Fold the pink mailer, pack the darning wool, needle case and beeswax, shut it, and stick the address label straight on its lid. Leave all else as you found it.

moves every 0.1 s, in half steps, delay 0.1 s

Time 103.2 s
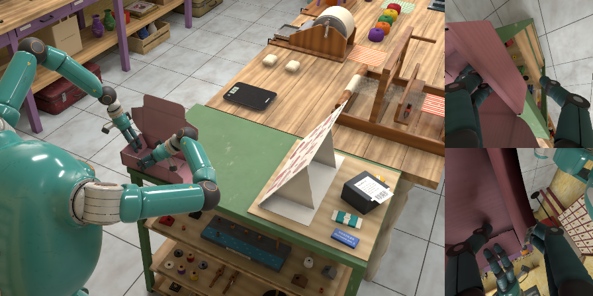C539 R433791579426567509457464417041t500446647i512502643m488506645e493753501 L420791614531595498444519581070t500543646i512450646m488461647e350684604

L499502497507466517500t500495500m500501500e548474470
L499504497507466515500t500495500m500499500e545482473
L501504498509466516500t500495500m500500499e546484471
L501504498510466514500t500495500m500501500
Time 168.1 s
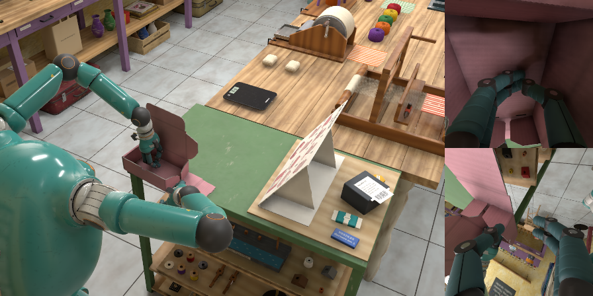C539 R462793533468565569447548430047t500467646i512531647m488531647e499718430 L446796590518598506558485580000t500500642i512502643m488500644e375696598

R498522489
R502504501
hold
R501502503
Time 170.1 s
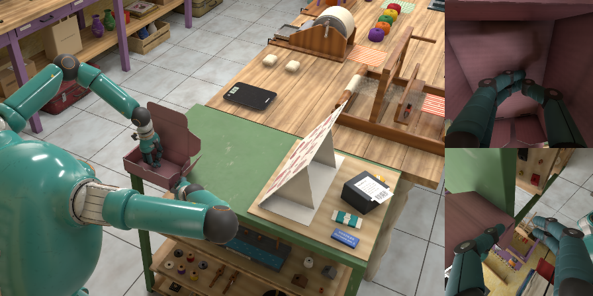C539 R465792544467569564477560424047t500467645i512531647m488531647e504718444 L446796590518598506558485580000t500500641i512503643m488500644e375696598

R502472524501468479500
R511472518505470479500
R513472517508472477500
R512470521508474475500t500498500
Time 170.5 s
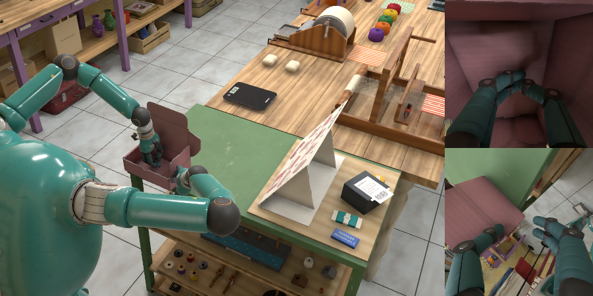C539 R467785549465574557508563423048t500466645i512531647m488531647e504717448 L446796590518598506558485580000t500500641i512503643m488500644e375697598

R507472522507474475500
R504474525507474475500
R502478526509474474500t500498501
R497484528507474473500
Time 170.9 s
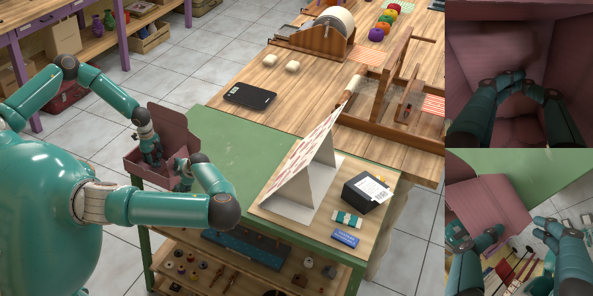C539 R469780553468577555532563429047t500467645i512531647m488531647e505716452 L446796590518598506558485580000t500500641i512503643m488500644e375697598

R493488532507474475500
R491494533507474475500
R490502535505474474500
R488510536503474473500e504506556
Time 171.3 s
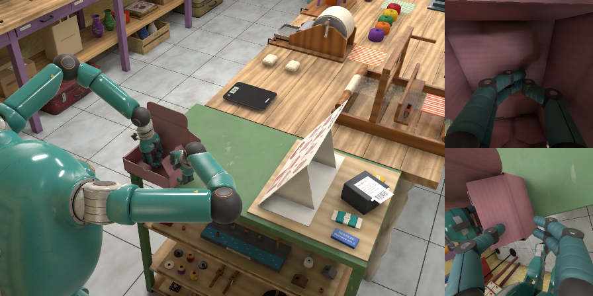C539 R467778559472580553556558441046t500468645i512531647m488531647e506718460 L446796590518598506558485580000t500500641i512503643m488500644e375697598

R486518535499476472500
R489526532491480470500
R492530525485486469500
R494532517480494472500
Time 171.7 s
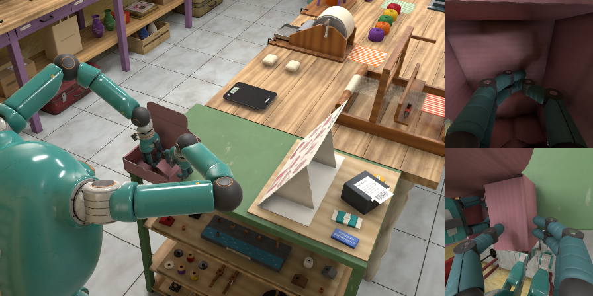C539 R465782566481587546576542451048t500465646i512531647m488531647e507719474 L446796590518598506558485580000t500500641i512503643m488500644e375697598

R497528509476500473500
R496522505474506472500t500501500
R497520503473508474500
R495520502473510474500t500501500
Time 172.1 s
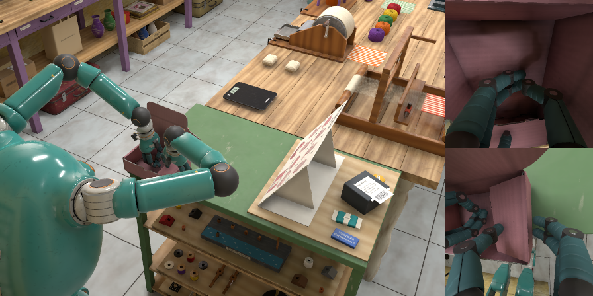C539 R464787567500595530581517445048t500466646i512531647m488531647e504720489 L446796590518598506558485580000t500500641i512503643m488500644e375697598

R495518502478508478500t500501500
R497512501487504489500
Rt500501500
R502502501498500499500
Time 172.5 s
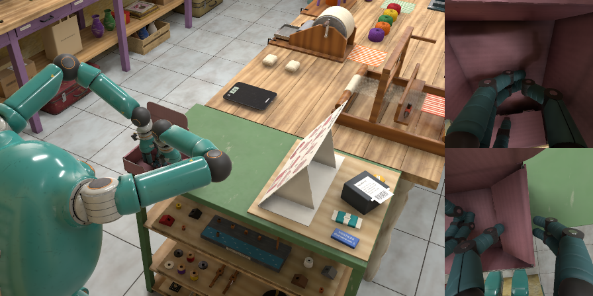C539 R464789567512598517580500440047t500467646i512531647m488531647e501720498 L446796590518598506558485580000t500500641i512503643m488500644e375697598

R502502501
hold
Rt500501500
R504504501500498500500i500495500m500495500
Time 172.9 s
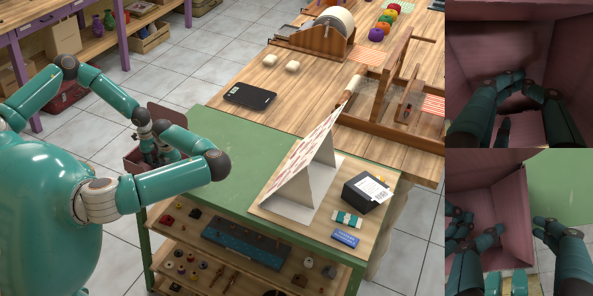C539 R464789567512598517580500440047t500467646i512531647m488531647e501719498 L446796590518598506558485580000t500500641i512503643m488500644e375697598

R509508505500494500500 L491524495497500503500
R512512508500492500500i500495500m500495500
R512510508500492500500i500495500m500495500
R511508506500494500500i500495500m500495500
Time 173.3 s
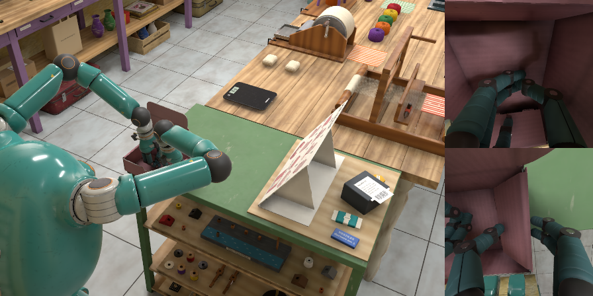C539 R465791568511598517583500445042t500467646i512526646m488526646e501720498 L446796590518598506558485580000t500500641i512503643m488500644e375697598

R508506501i500495500m500495500
R508504501t500501500i500495500m500495500
R506504500t500501500i500495500m500495500
R506504500500498500500t500501500i500495500m500495500
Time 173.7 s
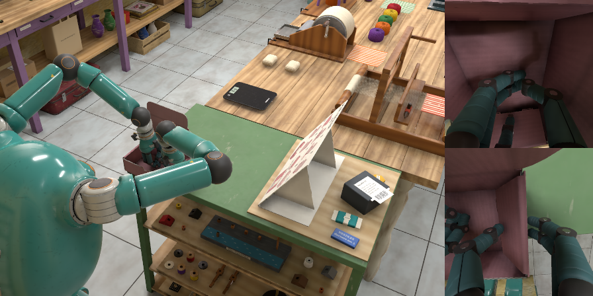C539 R467791568511598518584500446037t500466646i512520646m488520647e501720497 L446796590518598506558485580000t500500641i512503643m488500644e375697598

R506504500i500495500m500495500
R507502498i500495500m500495500
R507502498i500495500m500495500
Rt500501499i500495500m500495500
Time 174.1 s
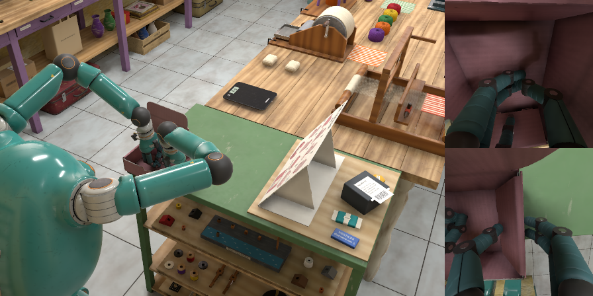C539 R468792568511598518585501447033t500464646i512515647m488515647e502721496 L446796590518598506558485580000t500500641i512503643m488500644e375697598

R506502500i500495500m500495500
R507502498t500505499i500498499m500498499
Rt500519496i500491496m500491496
R504502499t500531491i500483491m500484492
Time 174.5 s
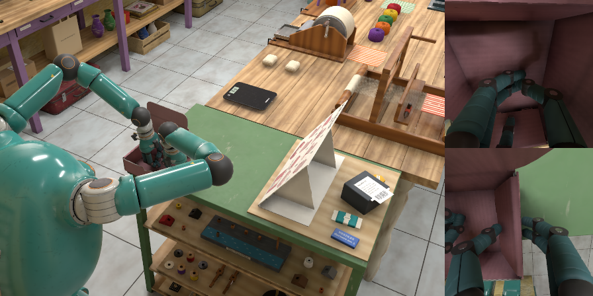C539 R468792567511598518585500447028t500465645i512511646m488511646e502721495 L446796590518598506558485580000t500500641i512503643m488500644e375697598

R504502499t500525493i500485493
Rt500519494i500482492m500481492
Rt500518494i500481492m500481492
Rt500520493m500481491
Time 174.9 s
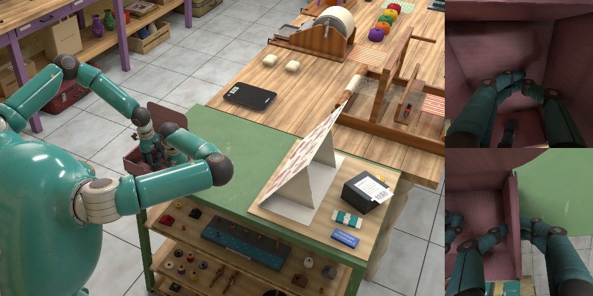C539 R469792567511598518584500446015t500474644i512507645m488507645e502721495 L446796590518598506558485580000t500500641i512503643m488500644e375697598

Rt500522493i500481491m500481491
Rt500523492i500481490m500481490
hold
Rt500524491i500479489m500479489
hold
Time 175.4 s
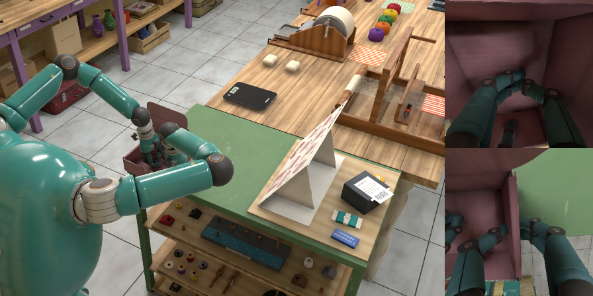C539 R469792567511598518584500446014t500475644i512507645m488507645e502721495 L446796590518598506558485580000t500500641i512503643m488500644e375697598

Rt500525490i500479488m500478488
hold
hold
Rt500520491i500479488
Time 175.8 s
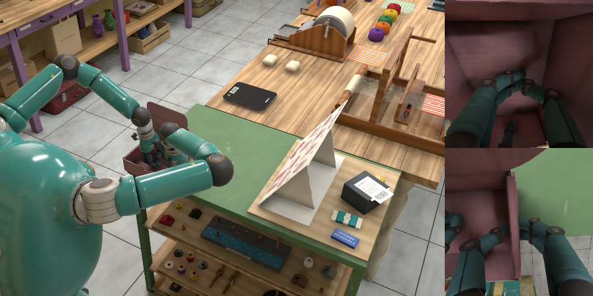C539 R470792567511598517584500446003t500483642i512503644m488503644e502721495 L446796590518598506558485580000t500500641i512503643m488500644e374697598

R494498504500500500500t500518492i500478489m500478488
hold
hold
hold
R494496506
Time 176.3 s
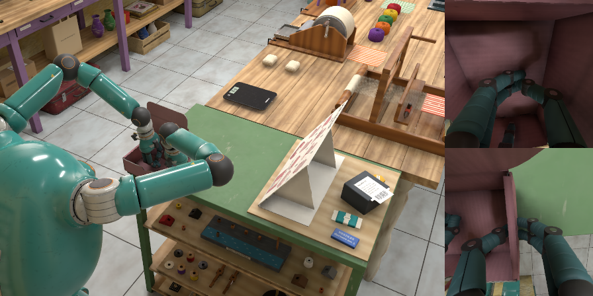C539 R470792566512598517584499446003t500482643i512502645m488502645e502720495 L446796590518598506558485580000t500500641i512503643m488500644e374697598

R494494506
R494492506
R494490506
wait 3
R496496505t500519492i500478487m500478487
R499498504
R499502502
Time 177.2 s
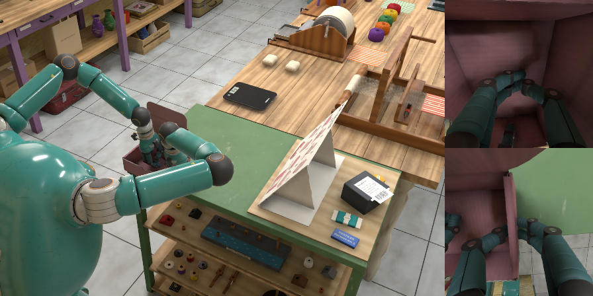C539 R469792566512598517584499446003t500481643i512502645m488502645e502720495 L446796590518598506558485580000t500500641i512503643m488500644e374697598

R499506502
R499510504
R499514504
R499518502
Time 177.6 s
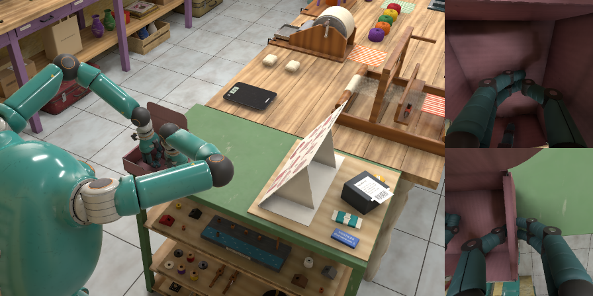C539 R470792566512598518584500446003t500481643i512501645m488501645e502721494 L446796590518598506558485580000t500500641i512503643m488500644e374697598

R499522502
hold
Rt500523489i500483490m500483490
hold
